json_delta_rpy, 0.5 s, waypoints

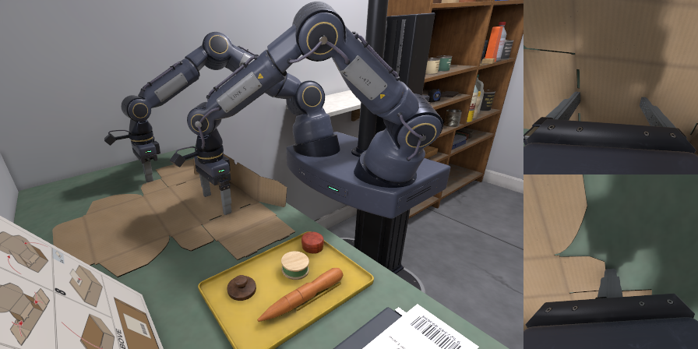R 609 -324 793, 5 -1 -100, 1 -100 1, 0. L 501 -51 795, 1 0 -100, 2 -100 0, 110. Base. Camera 767 625 1205, -47 -77 -43, -83 55 -6

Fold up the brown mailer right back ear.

{"right": {"position": {"x": 0.3, "y": 11.3, "z": 19.0}, "rotation": {"roll": 0.7, "pitch": -0.1, "yaw": 0.7}}, "left": {"position": {"x": -2.2, "y": 0.2, "z": -14.8}, "rotation": {"roll": 0.0, "pitch": 0.3, "yaw": 0.0}}, "base": {"forward": 0.1, "left": -0.2, "turn_left": 0.1}}
